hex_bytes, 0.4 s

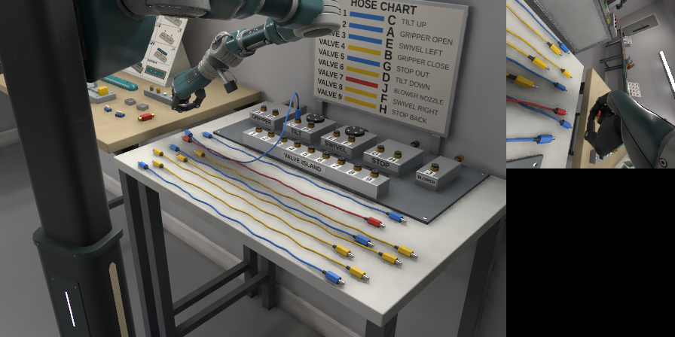R -196 516 1345, -15 87 47, -95 1 -32, 0, tips 17 42 106, 20 52 107, 7 44 71, -10 41 63, -21 40 57. Base. Camera 600, -1 46 89, 100 2 0

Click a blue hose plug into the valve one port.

80F7F38867C37667A4FF67EC7528367DF8A38368007FD8068007FC8067FC80080F800800800
